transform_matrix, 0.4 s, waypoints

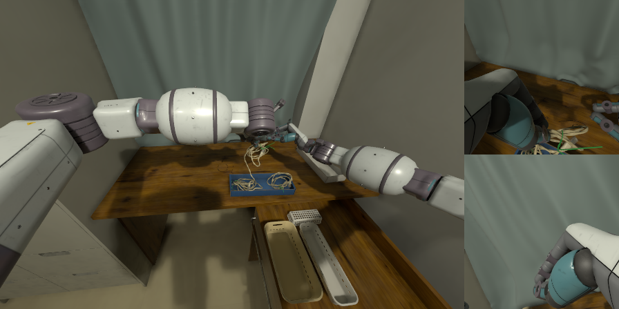R 842 -183 387, 16 95 -26, 89 -3 45, 0, tips 21 48 153, 25 65 155, 8 54 85. L 745 -91 405, 34 -38 -86, -73 -69 2, 0, tips 21 -48 154, 25 -66 156, 9 -56 79. Base. Head 0 36. Camera 173 0 751, 81 0 -58, 0 -100 0
right matrix: -0.418 0.895 0.158 0.842 0.300 -0.028 0.953 -0.183 0.858 0.446 -0.257 0.387; gripper: 0.000; thumb: 0.021 0.048 0.153; index: 0.025 0.065 0.155; middle: 0.008 0.054 0.085
left matrix: 0.600 -0.726 0.337 0.745 -0.620 -0.688 -0.378 -0.091 0.506 0.018 -0.862 0.405; gripper: 0.000; thumb: 0.021 -0.048 0.154; index: 0.025 -0.066 0.156; middle: 0.009 -0.056 0.079
base: 0.000 0.000 0.000
head: 0.002 0.621

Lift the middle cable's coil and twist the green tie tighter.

right matrix: -0.083 0.965 0.247 0.821 0.077 -0.241 0.967 -0.197 0.994 0.099 -0.055 0.393; thumb: 0.021 0.051 0.152; index: 0.026 0.063 0.154; middle: 0.008 0.054 0.086
left matrix: 0.601 -0.725 0.336 0.744 -0.620 -0.688 -0.377 -0.090 0.505 0.019 -0.863 0.403; thumb: 0.023 -0.070 0.146; index: 0.028 -0.045 0.147; middle: 0.009 -0.056 0.078
base: -0.001 0.000 -0.001
